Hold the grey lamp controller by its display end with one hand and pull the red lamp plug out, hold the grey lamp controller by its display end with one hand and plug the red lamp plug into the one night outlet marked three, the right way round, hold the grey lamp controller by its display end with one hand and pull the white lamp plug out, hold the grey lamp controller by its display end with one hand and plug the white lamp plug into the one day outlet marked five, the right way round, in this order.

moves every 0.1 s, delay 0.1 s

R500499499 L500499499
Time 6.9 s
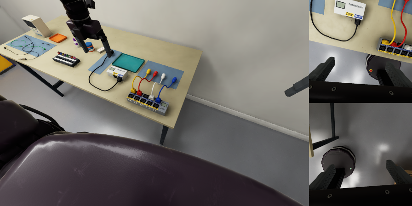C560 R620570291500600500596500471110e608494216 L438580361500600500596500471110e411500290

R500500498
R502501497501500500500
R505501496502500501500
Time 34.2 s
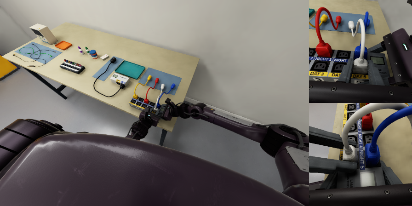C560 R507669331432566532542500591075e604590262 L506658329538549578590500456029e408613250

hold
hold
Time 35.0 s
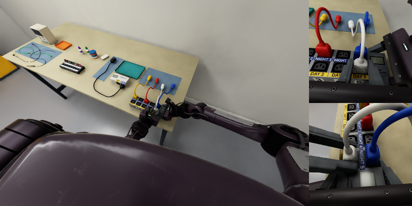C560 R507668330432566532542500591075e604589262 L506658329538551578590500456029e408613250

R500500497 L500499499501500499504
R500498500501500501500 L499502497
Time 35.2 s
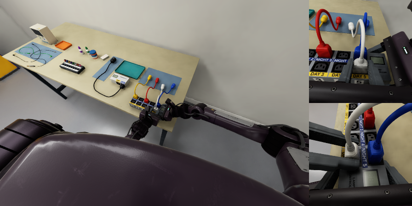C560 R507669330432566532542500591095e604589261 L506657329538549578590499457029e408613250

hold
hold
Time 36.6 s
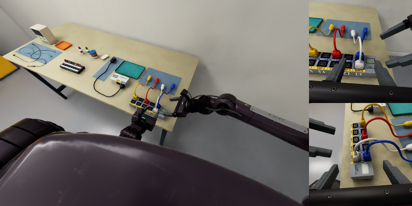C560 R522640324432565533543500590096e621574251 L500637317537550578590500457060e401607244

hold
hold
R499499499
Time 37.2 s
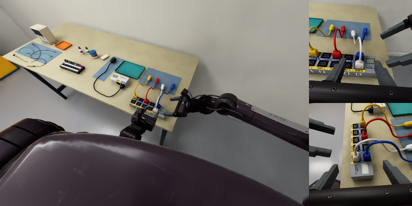C560 R522640324432565533543500590096e621574250 L500636316537550578590500457060e401607244

R499499500
hold
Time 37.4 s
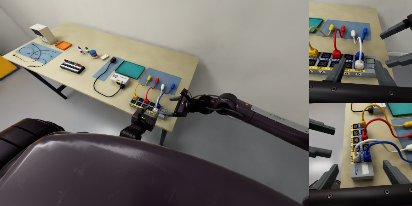C560 R521640324432565533543500590096e621574251 L500637316537550578590500457060e401607244

hold
hold
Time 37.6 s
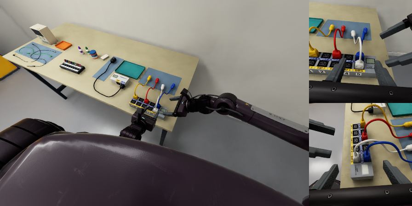C560 R521639324432565533543500590096e621574251 L500637316537550578590500457060e401607244

hold
hold
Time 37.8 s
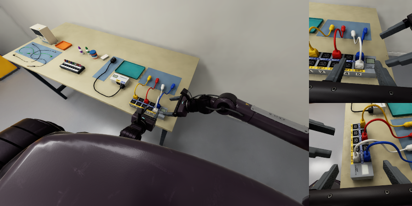C560 R521639324432565533543500590096e621574251 L500637316537550578590500457060e401607244

hold
hold
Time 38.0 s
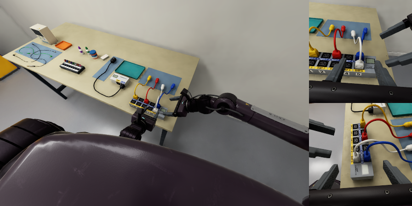C560 R521639324432565533543500590096e621574251 L500637316537550578590500457060e401607244

done
